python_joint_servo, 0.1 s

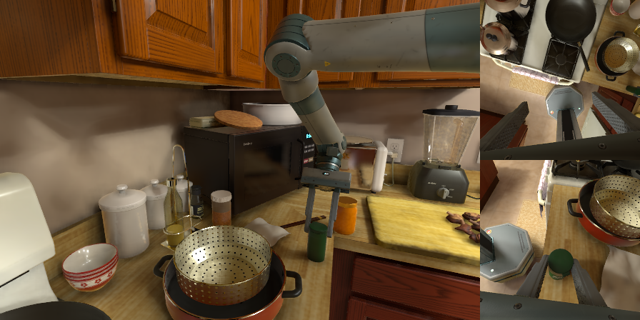R joints 97 28 130 112 87 83 -18, 342 -500 78, 29 54 -79, 89 -47 0, 46. L joints 127 14 -93 88 -54 97 -105, 523 -8 548, 0 0 -100, 0 -100 0, 128. Torso joints 891. Camera 579 78 421, -5 -97 -25, -100 5 0
right.servo_j([1.697, 0.488, 2.270, 1.954, 1.526, 1.446, -0.318])
right.gripper.move(0.046)
left.servo_j([2.222, 0.237, -1.623, 1.531, -0.942, 1.695, -1.824])
left.gripper.move(0.128)
torso.move(0.891)

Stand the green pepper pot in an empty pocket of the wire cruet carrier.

right.servo_j([1.704, 0.489, 2.266, 1.962, 1.530, 1.447, -0.313])
right.gripper.move(0.043)
